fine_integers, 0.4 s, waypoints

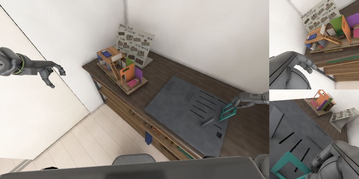R 367 -597 134, 0 0 -100, 69 72 0, 1, tips 12 29 104, 19 43 106, 4 43 104, -8 34 51, -18 33 46. L 442 310 329, 0 0 -100, -99 17 0, 60, tips 13 -3 105, 20 -75 105, 5 -75 105, -8 -33 56, -18 -33 50. Base. Camera 127 -5 639, 61 -3 -79, -6 -100 0
36731,-59711,13420,-11655,-29156,-35,88,1218,2940,10435,1943,4250,10557,410,4325,10422,-818,3418,5102,-1776,3301,4627,44151,31026,32876,-20223,24021,50,5988,1252,-298,10473,1983,-7547,10527,511,-7545,10546,-814,-3344,5560,-1784,-3269,4985,0,0,0

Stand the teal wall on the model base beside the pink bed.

36839,-59685,14798,-11642,-29159,-27,0,1445,4948,9624,1757,3506,10174,416,3747,10220,-816,3416,4877,-1788,3442,4365,44144,31006,32884,-20223,24020,52,6000,1268,-339,10471,2003,-7510,10517,509,-7478,10577,-815,-3341,5608,-1759,-3243,5040,9,8,3
